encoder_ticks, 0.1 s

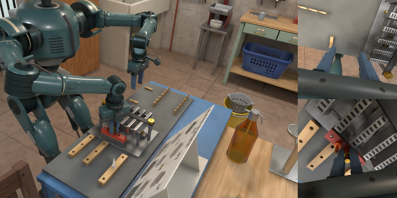R joints 94 32 -108 96 -88 74 93, 470 -127 85, 0 0 -100, 50 87 0, 12. L joints 92 36 -90 108 -88 91 -108, 423 118 168, 0 0 -100, 0 -100 0, 50. Torso joints 389. Base. Camera 901 -760 759, -35 75 -56, 87 48 10
3112,2409,824,3139,1041,2893,3112,12,3095,2463,1022,3282,1045,3078,818,50,389,0,0,2048

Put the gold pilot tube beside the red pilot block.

3107,2409,822,3136,1037,2888,3111,0,3095,2463,1022,3282,1045,3078,818,50,389,0,0,2048
